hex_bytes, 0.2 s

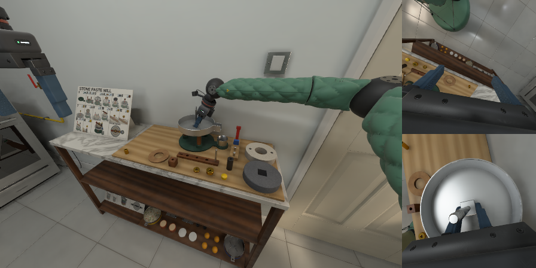R -18 321 646, -40 91 13, 31 0 95, 31. L -323 92 246, 0 100 0, -100 0 6, 110. Camera 446, 0 51 86, 100 0 0

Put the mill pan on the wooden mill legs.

7EA7FF83C800800800CFB800800800800800800000
